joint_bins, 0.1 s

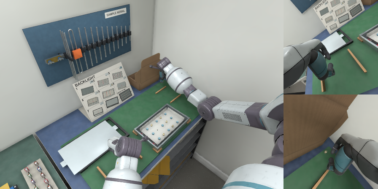R joints 56 17 2 58 -19 -83 53, 858 -534 913, -1 1 -100, 40 -92 -1, 6, tips 24 39 133, 26 78 135, 9 54 93. L joints 33 43 -35 126 23 -86 48, 576 184 950, 0 0 -100, -100 1 0, 6, tips 24 -39 133, 26 -77 135, 8 -54 93. Torso joints 550. Base. Camera 162 448 1783, 52 -54 -65, -71 -70 1

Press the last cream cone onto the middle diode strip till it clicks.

134 129 127 115 128 136 128 14 128 128 128 128 128 128 128 128 128 128 128 128 128 128 128 128 14 128 128 128 128 128 128 128 128 128 128 128 128 128
